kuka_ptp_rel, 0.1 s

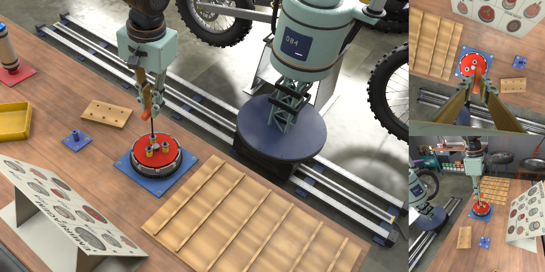R joints 5 46 84 0 50 165, 915 -70 215, 0 0 -100, 17 -99 0, 16. Torso joints 167. Base. Camera 1454 472 960, -55 -37 -75, -61 79 6

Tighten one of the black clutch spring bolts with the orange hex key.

PTP_REL {A1 -0.01, A2 -0.01, A3 -0.15, A4 -0.01, A5 0.25, A6 -4.10}
GRIP(1.3)
